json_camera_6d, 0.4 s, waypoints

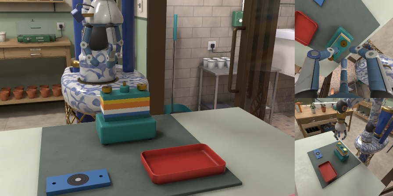R -105 -94 761, 0 95 30, -45 -27 85, 35, tips 0 -26 146, 22 13 147, -22 13 147. Base. Camera 365, 1 -95 -30
{"arm": {"position": [-0.105, -0.094, 0.761], "rotation": [-0.895, 0.133, -0.425, -0.445, -0.274, 0.852], "gripper": 0.035, "thumb": [0.000, -0.026, 0.146], "index": [0.022, 0.013, 0.147], "middle": [-0.022, 0.013, 0.147]}, "base": [0.000, 0.000, 0.000]}

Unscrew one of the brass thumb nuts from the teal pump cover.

{"arm": {"position": [-0.107, -0.042, 0.777], "rotation": [-0.961, 0.080, -0.266, -0.277, -0.287, 0.917], "gripper": 0.035, "thumb": [0.000, -0.026, 0.146], "index": [0.022, 0.013, 0.147], "middle": [-0.023, 0.013, 0.147]}, "base": [0.000, 0.000, 0.000]}
